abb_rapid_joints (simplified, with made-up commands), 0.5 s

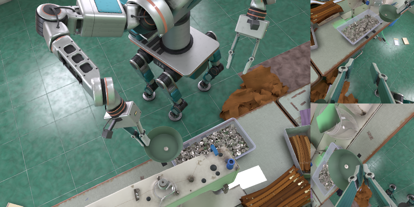R joints 73 126 -50 113 -77 68 -150, 464 -638 125, 40 8 -91, -76 -53 -38, 4. L joints 125 2 -74 98 -120 83 -2, 541 -206 183, 15 -59 -79, -97 -25 0, 49. Torso joints 105. Camera 854 -842 1063, -42 31 -85, 72 69 -11
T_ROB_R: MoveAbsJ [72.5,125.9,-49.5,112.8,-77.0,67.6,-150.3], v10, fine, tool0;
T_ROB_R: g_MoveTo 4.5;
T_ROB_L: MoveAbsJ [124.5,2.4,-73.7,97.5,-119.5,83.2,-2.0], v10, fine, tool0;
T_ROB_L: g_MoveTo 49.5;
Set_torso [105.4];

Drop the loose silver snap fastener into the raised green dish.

T_ROB_R: MoveAbsJ [74.1,124.6,-58.6,99.4,-76.6,64.8,-149.3], v300, fine, tool0;
T_ROB_R: g_MoveTo 0.0;
T_ROB_L: MoveAbsJ [124.7,2.3,-73.7,97.5,-119.5,83.3,-2.0], v10, fine, tool0;
